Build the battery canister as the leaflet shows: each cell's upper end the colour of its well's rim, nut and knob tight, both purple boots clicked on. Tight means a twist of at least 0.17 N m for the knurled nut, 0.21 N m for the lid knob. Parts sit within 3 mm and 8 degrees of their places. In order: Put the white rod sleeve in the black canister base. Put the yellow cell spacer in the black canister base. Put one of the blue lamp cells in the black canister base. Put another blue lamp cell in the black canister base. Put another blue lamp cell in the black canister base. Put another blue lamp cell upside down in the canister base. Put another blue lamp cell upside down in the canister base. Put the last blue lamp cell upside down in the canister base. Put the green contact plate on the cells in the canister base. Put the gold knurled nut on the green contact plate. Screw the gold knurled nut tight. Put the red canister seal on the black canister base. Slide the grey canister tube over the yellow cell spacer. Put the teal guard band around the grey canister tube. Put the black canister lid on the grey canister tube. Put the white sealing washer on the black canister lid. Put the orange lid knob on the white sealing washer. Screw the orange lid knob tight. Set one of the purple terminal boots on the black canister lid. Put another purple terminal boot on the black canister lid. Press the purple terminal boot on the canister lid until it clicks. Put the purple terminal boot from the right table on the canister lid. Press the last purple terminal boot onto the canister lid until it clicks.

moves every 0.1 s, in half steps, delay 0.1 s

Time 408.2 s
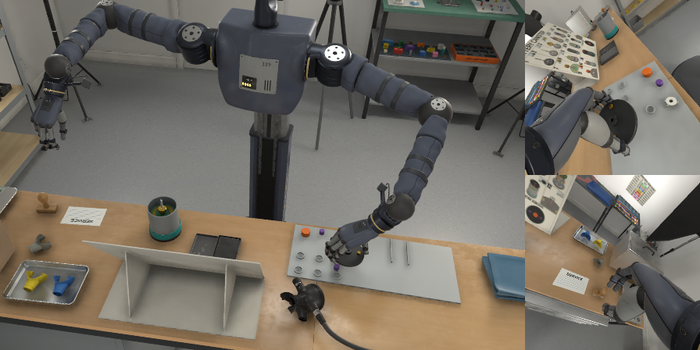C541 R351721534499600500473500404031t514524624i524570625m506570625r490540566l479539559e375663634 L566760465500600500600500503090t515506625i521401626m504401626r488405621l472405607e626682525

L398482524500504500500e475494466
L398482524499504501500
L397480525500504503500t501479502i498511501m500507500
L399480526501504501500
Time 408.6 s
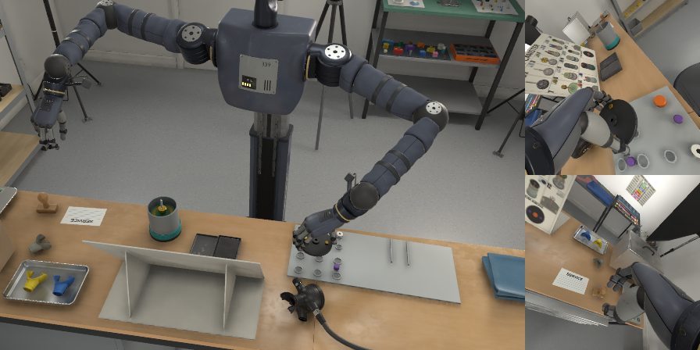C541 R351721533499600501473500404031t514524624i524570625m506570625r490540566l479539559e375663634 L543756470501600500600499500090t515506625i521402626m504401626r488405621l472405607e621681518

L399482526500504500500
L398482524e450494453
L398480524500504500500
L398480524
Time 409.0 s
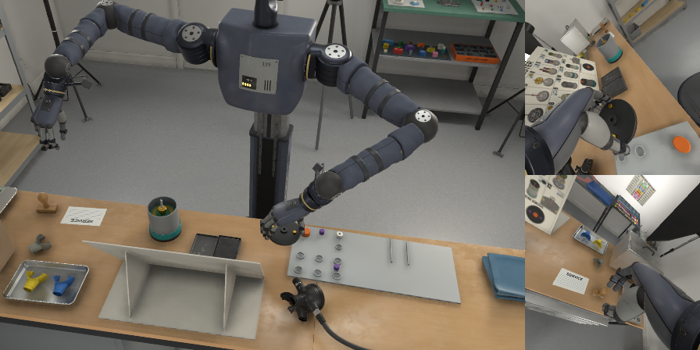C541 R351721534499600501473500404031t514524624i524570625m506570625r490540566l479539559e375663634 L520752476500600500600500497089t516505625i520401625m504401625r488405621l472405607e611682508

L397480525500504503500t500481502i500513502m501508500r500501500
L398480524500504503500e427492458
L400480523500504500500
L399480526
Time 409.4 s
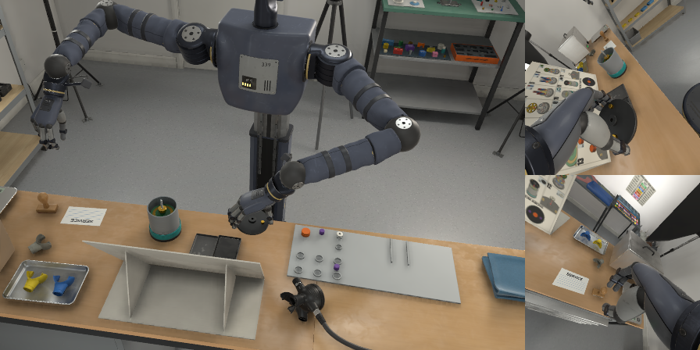C541 R351721534499600500473500404031t514524624i524570625m506570625r490540566l479539559e375663634 L497747482500600501600500494089t516505625i521401625m504401625r488405621l472405607e595681498

L399482526499502501500
L398480524499504501500
L398480524499504501500e406488479
L399480526499504501500
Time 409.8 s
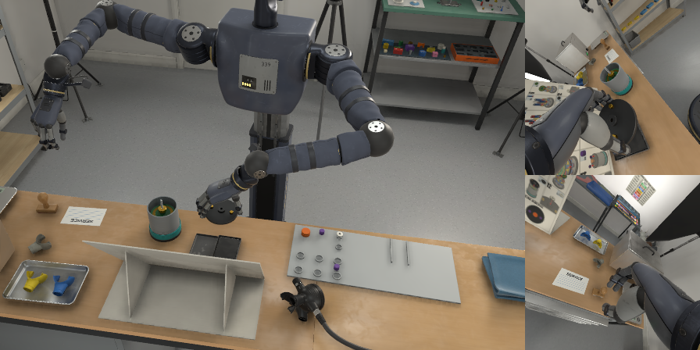C541 R351721534499600501473500404031t514524624i524570625m506570625r490540566l479539559e375662634 L474743487500600500600500491089t516506625i521401625m504401625r488405621l472405607e576680491

L399480526500504500500
L398480524501504501500
L400482523e403494506
L401482524499502501500e403488512
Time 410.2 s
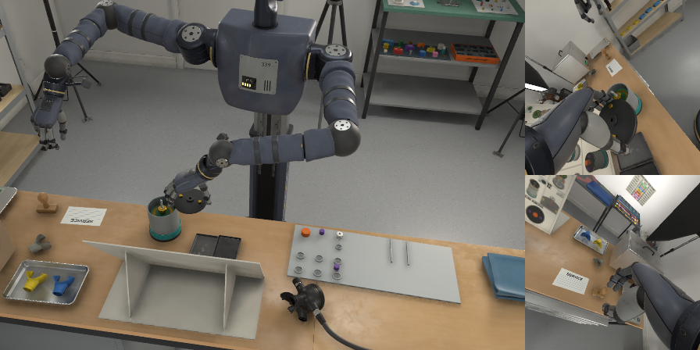C541 R351721534499600500473500404031t514524624i524570625m506570625r490540566l479539559e375663634 L452739493500600501599500488089t516506625i521401625m504401625r488405621l472405607e554679490

L415488522499504501500
L441502515
L468506507
L491504502
